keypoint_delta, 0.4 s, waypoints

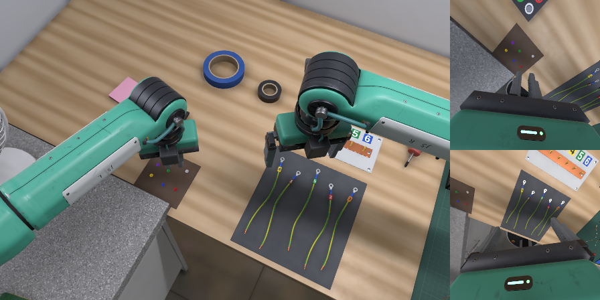R 141 620 310, 0 100 0, 99 0 16, 110. L -106 711 340, 0 100 -1, 99 0 16, 15. Camera 819, 0 89 46, 100 0 0

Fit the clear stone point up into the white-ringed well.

R499500499 L517567519499501502499501502
